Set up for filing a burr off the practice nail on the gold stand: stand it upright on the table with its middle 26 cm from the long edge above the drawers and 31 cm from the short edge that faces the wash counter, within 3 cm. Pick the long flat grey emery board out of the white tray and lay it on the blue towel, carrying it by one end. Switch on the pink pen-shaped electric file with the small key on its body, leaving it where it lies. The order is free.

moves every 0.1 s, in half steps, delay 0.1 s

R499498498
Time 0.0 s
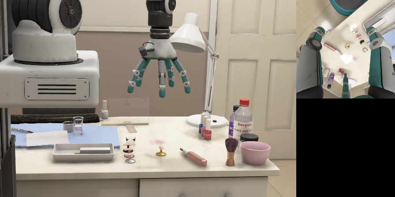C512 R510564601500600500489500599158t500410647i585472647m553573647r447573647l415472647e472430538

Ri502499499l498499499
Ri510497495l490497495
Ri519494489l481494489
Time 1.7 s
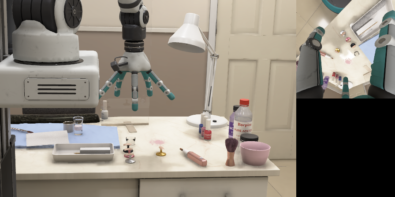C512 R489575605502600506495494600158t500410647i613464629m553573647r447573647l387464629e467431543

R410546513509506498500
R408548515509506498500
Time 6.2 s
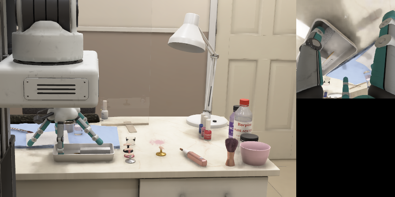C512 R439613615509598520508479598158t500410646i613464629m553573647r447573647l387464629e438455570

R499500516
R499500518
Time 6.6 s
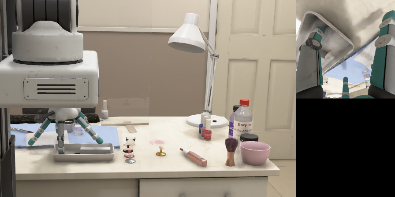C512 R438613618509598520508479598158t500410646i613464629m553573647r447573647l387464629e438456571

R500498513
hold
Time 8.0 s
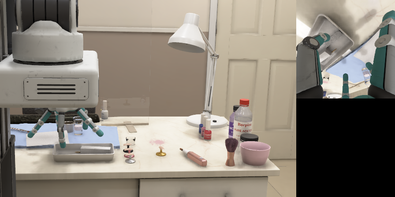C512 R439607615508599514507485599126t500427647i613464629m542557647r458557647l387464629e439451567

R503500468491498502500t500507500m493491500r507491500
R502500466491500502500t500508500m493491500r507491500
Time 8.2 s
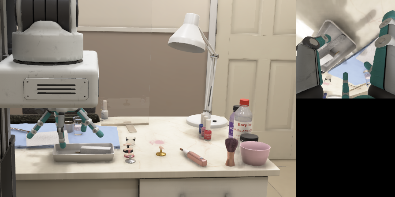C512 R439607612507599511506489599115t500431647i613464629m538552647r462552647l387464629e439451567

R503500468491498502500t500508500m493491500r507491500
R505502466491498502500t500508500m493491500r507491500
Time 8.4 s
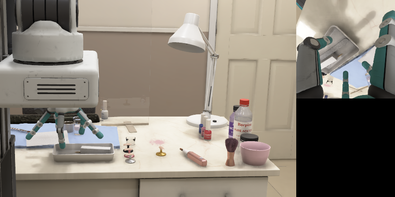C512 R439607608507599508506492599103t500436647i613464629m534546647r466546647l387464629e439450566

R505502466491498502500t500508500m493491500r507491500
R503502470491498502500t500508500m493490500r507490500
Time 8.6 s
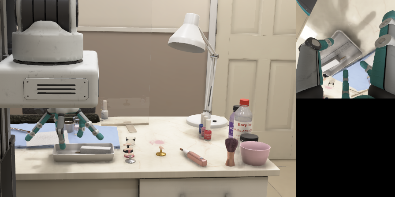C512 R439608605506600504505495600092t500440647i613464629m530541647r470541647l387464629e440450566

R502504473493500500500t500509500m493490500r507490500
R502510483496500501500t500510500m493490500r507490500
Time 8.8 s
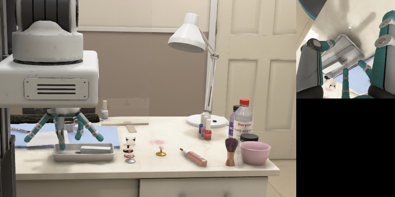C512 R439608602505600501505498600079t500445647i613464629m526536647r474536647l387464629e440449566

R501512492t500511500m493490500r507490500
Rt500511500m493490500r507490500
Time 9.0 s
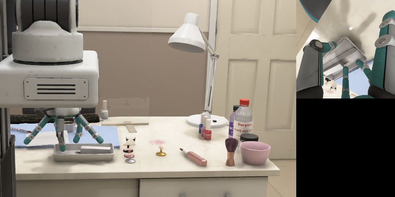C512 R440609600505600500504500600066t500451647i613464629m522530647r478530647l387464629e440450567

Rt500511500m493490500r507490500
R502500499t500511499m496495499r504495499
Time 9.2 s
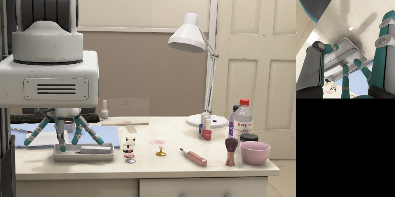C512 R440610600505600500504500600052t500458647i613464629m518525647r482525647l387464629e440451567

Rt500511499m497495499r503495499
Rt500512500
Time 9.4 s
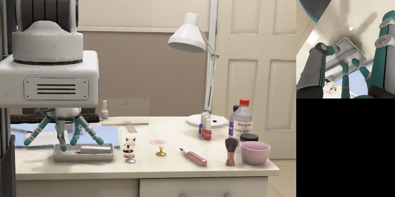C512 R440610600505600500504500600041t500465647i613464629m515521647r485521647l387464629e440451567

Rt500504500m499499499r501499499
Rt500505497i499500501m495494497r505494497l501500501
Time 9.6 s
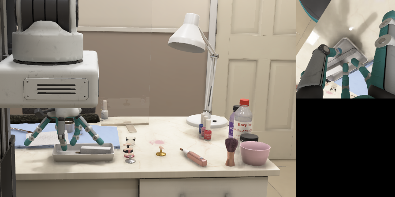C512 R440610600505600500504500600034t500472647i613464629m514519646r486519646l387464629e440451567

Rt500501500i500499500m499500500r501500500l500499500
Rt500503501
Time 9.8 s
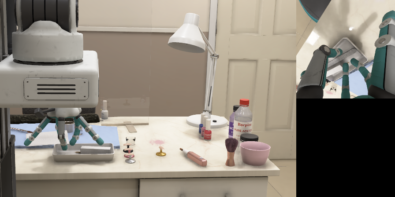C512 R440610600505600500504500600030t500473645i612464630m512517645r488517645l388464630e440451567

Rt500501502i500500499l500500499
Rt500501500m501500500r499500500
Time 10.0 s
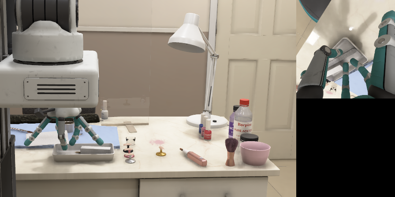C512 R440610600505600500504500600030t500474646i612463630m513518646r487518646l388463630e440451567

R499508506500498500500t500509495i499501501m495493496r505493496l501501501
R497520512500494500500t500501500i502499498m501500501r499500501l498499498
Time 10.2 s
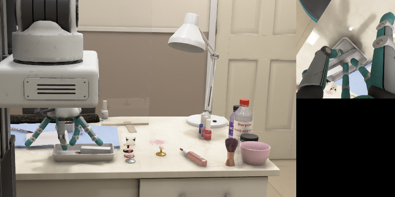C512 R440610601505600500504500600030t500475646i610464632m513518646r487518646l390464632e440451567

R498526511500494500500t500503499i503499497m499499499r501499499l497499497
R499526506500496500500t500505498i501500499m498497498r502497498l499500499
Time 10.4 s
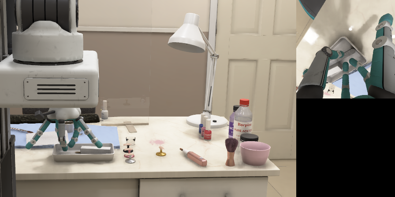C512 R439613602505600500502500600024t500479645i609464633m511515645r489515645l391464633e440453569

R500522503t500499501i504499496m502502501r498502501l496499496
R500518500i504499496m502503502r498503502l496499496
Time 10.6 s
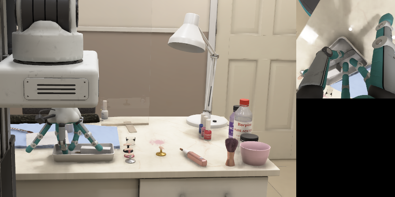C512 R439616603505600500501500600020t500481644i608465633m511515644r489515644l392465633e440456571

R502510499i504499496l496499496
Rl498499498
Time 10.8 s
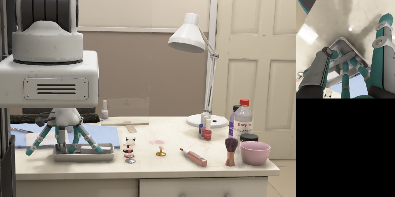C512 R439618603505600500501500600027t500478646i609465633m513517646r487517646l391465632e439458572

Ri504499496m501502501l498499498
Ri504499496l497499497
Rt500501500m500501501r501499500l496498496
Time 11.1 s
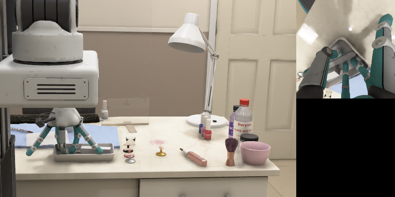C512 R439618603505600500501500600028t500477646i609465633m513517646r487518646l391465632e439458572

Rt500504500m498498501r503496500
Ri504498496l497499497
R500502497t500504501m498497501r503496500
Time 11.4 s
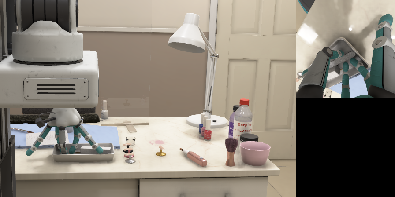C512 R439618603505600500501500600024t500480646i609465633m512516646r488516647l389464631e439458572

Rt500504500m497497500r503496500
R502500496t500504500m498497500r503496500
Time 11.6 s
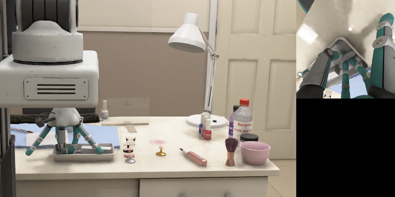C512 R439618603505600500501500600019t500482647i610464632m510514646r490514647l389464631e439458572

Rt500505500m497497500r503496500
Rt500501500m500501500r503496500
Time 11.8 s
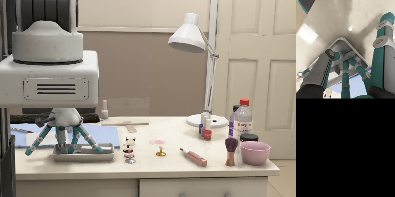C512 R439618603505600500501500600015t500484647i610464632m509513646r491512647l390464632e439458572

Rt500501499m500499500r501498499
Rt500504497i501500499m498497498r502496497l499499499
R500500497t500506497i499501501m498496498r502496497l501500501
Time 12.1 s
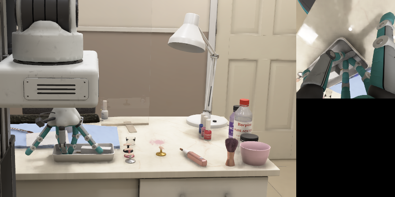C512 R439618603505600500501500600014t500484647i610464631m509513646r492511647l390464632e439458572

Ri497501503r503496497l503501503
Rt500504498i496501503m498497498l505502504
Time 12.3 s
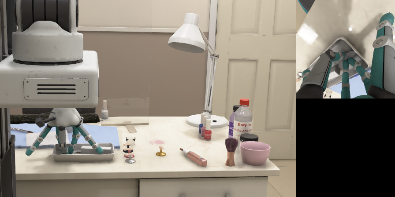C512 R439618603505600500501500600010t500487645i609465633m508511646r493510646l390464632e439458572

Rt500504498i496501503m497496498r503496497l506502505
Ri495502504r503495497l506502505
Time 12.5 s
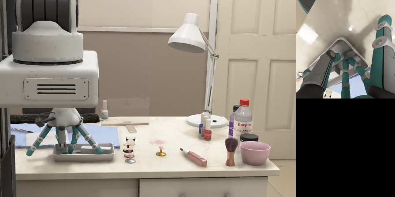C512 R439618603505600500501500600009t500488645i607465635m508511645r493510646l391465633e439458572

R502498499t500504498i494502504l506501505
R502492499i494502504l506501505
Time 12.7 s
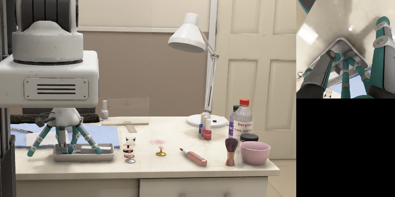C512 R439618603505600500501500600008t500488645i604466637m507511645r493510646l394466636e439458572

R500482497
R500474497i494502503m498497498
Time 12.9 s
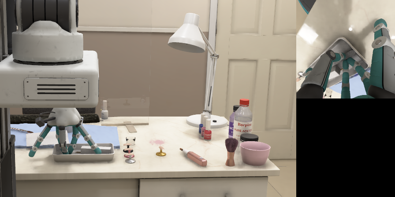C512 R439617603505600500501500600008t500488645i600468639m507510645r494509645l397467638e439458572

R502466499
R501454502i494502503
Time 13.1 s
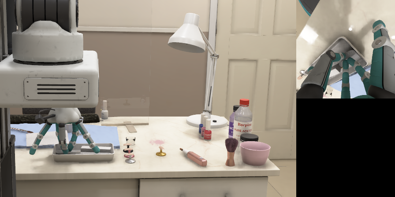C512 R439615603505600500501500600008t500488645i598468641m507510645r494509645l401468641e440455570

R504444505500504500500i494502503
R509450518500514503500
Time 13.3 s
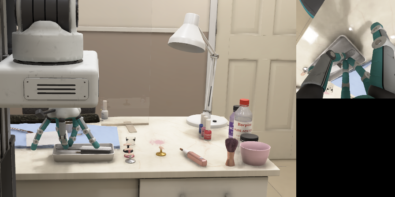C512 R439610603505600500501500600008t500487645i594469642m507510645r494509645l402468641e440452568

R517460535500524503500
R524468547501530504500
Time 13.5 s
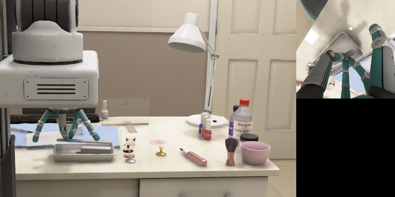C512 R440604605504600500506500600008t500487645i591471644m507510645r494509645l402468641e441448565

R526470553501534504500
R525476556501536504500
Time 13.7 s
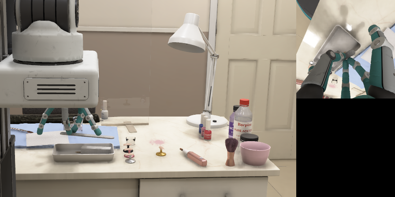C512 R442601610503600500517500599008t500487645i590471645m507510645r494509645l402468641e444447564

R525482556502536503500
R525488556501536502500
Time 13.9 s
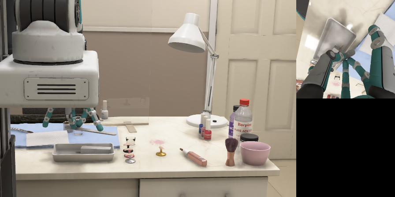C512 R445598617501600500530500595008t500487645i590471645m507510645r494509645l402468641e446447565

R528494557500536500500
R527498555500536500500
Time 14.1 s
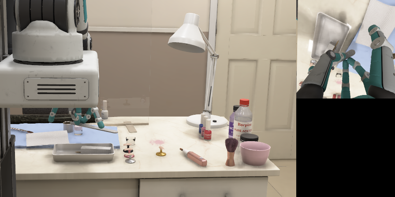C512 R448597623500600500543500590008t500487645i590471645m507510645r494509645l402468641e448449566

R525498556503536500500
R525498556502536499500
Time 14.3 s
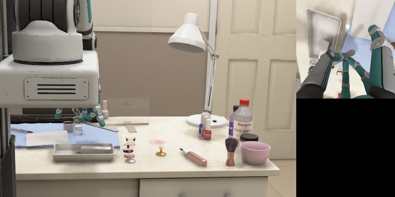C512 R451597629500600499555500583008t500487645i590471645m507510645r494509645l402468641e450452568

R525498556500536500500
R525500556500536500500
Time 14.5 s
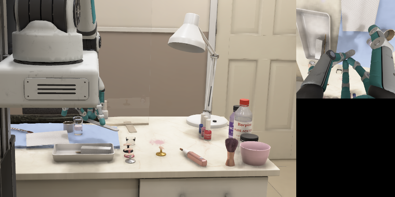C512 R454597636500600500566500575008t500487645i590471645m507510645r494509645l402468641e451455571

R525502556502536499500
R525510556502536499500
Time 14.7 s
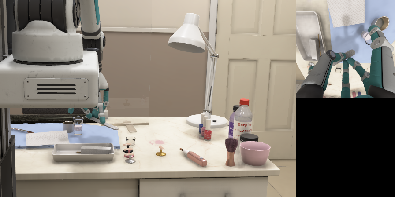C512 R456597642500600499576500565008t500487645i590471645m507510645r494509645l402468641e452459573

R525520556503536500500
R525536556503536500500
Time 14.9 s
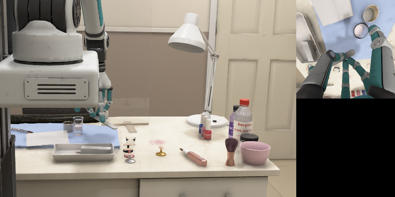C512 R459598649500600500584500554008t500487645i590471645m507510645r494509645l402468641e454464576

R527546555500536500500
R523548550500532500500
